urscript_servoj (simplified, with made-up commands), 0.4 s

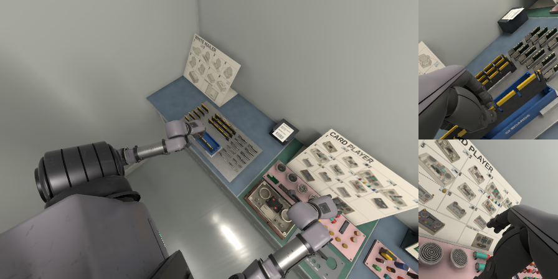R joints 12 -4 90 150 47 -156, 619 -190 138, 34 -19 -92, 88 -27 38, 96, tips 15 -12 123, 26 105 124, 5 106 125, -16 106 122, -40 102 103. L joints -30 32 119 9 -48 26, 356 399 112, 6 4 -100, -100 -7 -6, 0, tips 15 -41 124, 21 -54 125, 5 -53 125, -12 -42 56, -28 -40 51. Torso joints 578. Base. Camera 193 51 869, 23 36 -90, 84 -55 0
right: servoj([0.2107, -0.0737, 1.5681, 2.6247, 0.8170, -2.7226])
right: rq_move(0)
right: set_thumb([0.015, -0.012, 0.123])
right: set_index([0.026, 0.105, 0.124])
right: set_middle([0.005, 0.106, 0.125])
right: set_ring([-0.016, 0.106, 0.122])
right: set_little([-0.040, 0.102, 0.103])
left: servoj([-0.5151, 0.5659, 2.0706, 0.1628, -0.8420, 0.4586])
left: rq_move(255)
left: set_thumb([0.015, -0.041, 0.124])
left: set_index([0.021, -0.054, 0.125])
left: set_middle([0.005, -0.053, 0.125])
left: set_ring([-0.012, -0.042, 0.056])
left: set_little([-0.028, -0.040, 0.051])
set_torso([0.578])
set_base([0.000, 0.000, 0.0000])

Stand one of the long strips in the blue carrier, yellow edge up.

left: servoj([-0.5085, 0.5368, 2.0376, 0.1584, -0.8136, 0.4325])
left: set_thumb([0.018, -0.062, 0.114])
left: set_index([0.020, -0.044, 0.121])
left: set_middle([0.005, -0.044, 0.120])
left: set_ring([-0.012, -0.043, 0.056])
left: set_little([-0.027, -0.040, 0.051])
set_base([0.000, 0.000, 0.0002])
